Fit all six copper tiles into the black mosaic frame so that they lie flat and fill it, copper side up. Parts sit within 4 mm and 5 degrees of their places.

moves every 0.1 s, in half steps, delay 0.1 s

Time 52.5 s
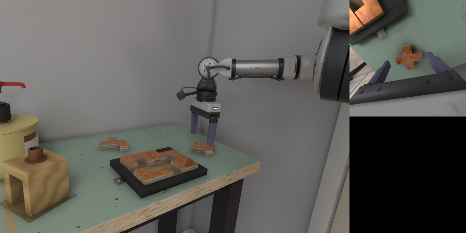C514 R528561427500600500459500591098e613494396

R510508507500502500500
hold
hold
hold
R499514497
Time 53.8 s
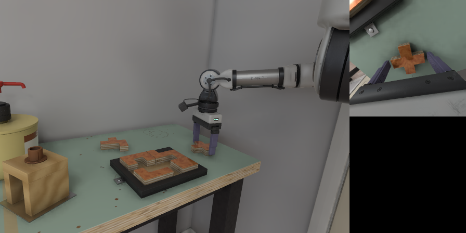C514 R529570427501600500459500591098e613498396

hold
hold
hold
hold
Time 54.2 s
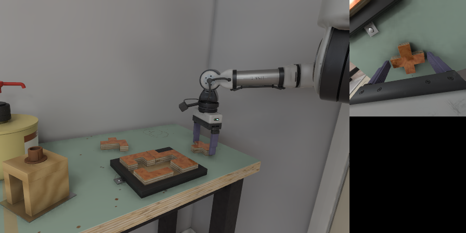C514 R529570427501600500459500591084e613498396

hold
hold
hold
R498486499
R496472495500506500500
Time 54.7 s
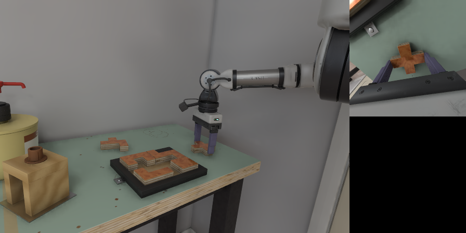C514 R529569427501600500460500591082e613497396

R481456479500524500500
R462450460500542500500
R442460441500552500500
R432476432499558502500
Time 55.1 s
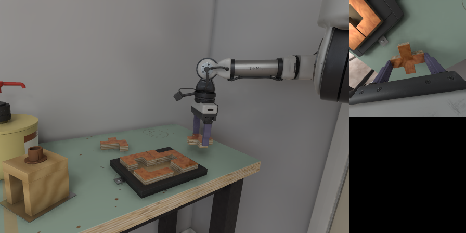C514 R522560419501600500486500599082e610493398

R428488425497560501500e452504529
R426496424498560499500e438510534
R426500424500560500500
R426500424500560500500
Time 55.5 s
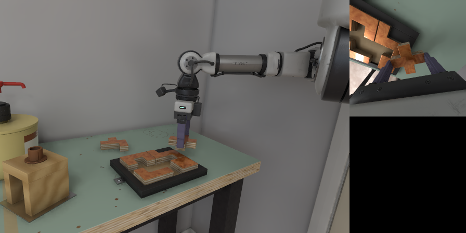C514 R506558403501600500531500595082e597493405

R427500423498560499500
R428500425500558500500
R435502433499552502500
R446506443499544502500
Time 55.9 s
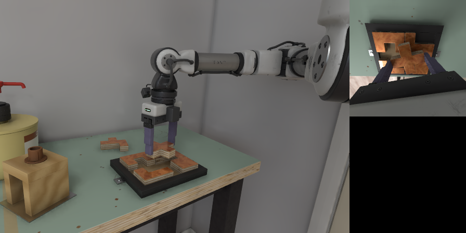C514 R492558387501600500567500574082e579494410

R464508461500532500500
R480510478500520500500
R491510491
R496508498
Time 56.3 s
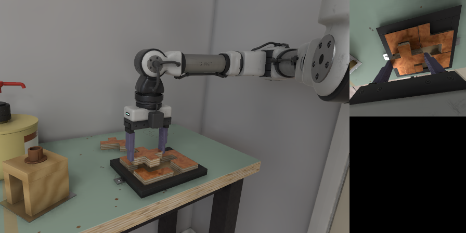C514 R486560381501600499579500562082e571495411

R500504500
hold
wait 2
R499502502
R499504502
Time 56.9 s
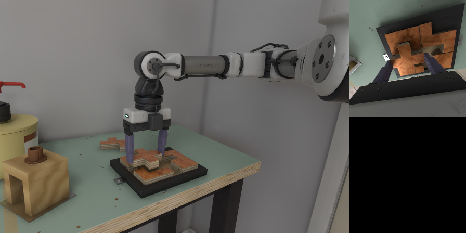C514 R486561381501600499578500562082e571496411

R500506500
R502508501
R502508501
R500508500
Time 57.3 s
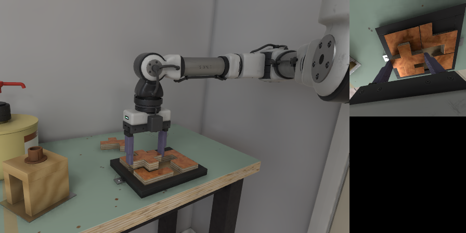C514 R486562381501600499578500562082e571496411

R500510500
R500510500e498512499
R500508500
R500508500
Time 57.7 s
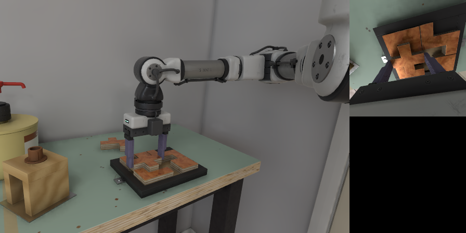C514 R486565381501600499578500562082e571498411

R500510500
R500510500
R500510500
R500508500
